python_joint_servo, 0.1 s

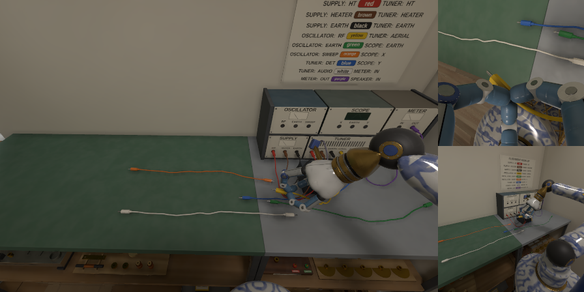R joints 103 65 125 122 150 -73 -37, 361 -24 190, 24 52 -82, -30 -76 -57, 2, tips 0 -10 129, 8 2 132, -9 3 132. Torso joints 384. Base. Head 1 39. Camera 25 153 620, 78 2 -63, 2 -100 0
arm.servo_j([1.803, 1.128, 2.174, 2.137, 2.621, -1.267, -0.652])
arm.gripper.move(0.002)
arm.move_thumb(0.000, -0.010, 0.129)
arm.move_index(0.008, 0.002, 0.132)
arm.move_middle(-0.009, 0.003, 0.132)
torso.move(0.384)
base.move(0.000, 0.000, 0.000)
head.move(0.020, 0.680)

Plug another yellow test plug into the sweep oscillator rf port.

arm.servo_j([1.838, 1.011, 2.206, 2.070, 2.633, -1.173, -0.480])
arm.gripper.move(0.000)
arm.move_thumb(0.000, -0.006, 0.128)
arm.move_index(-0.003, -0.002, 0.124)
arm.move_middle(0.003, -0.001, 0.124)
head.move(0.020, 0.682)
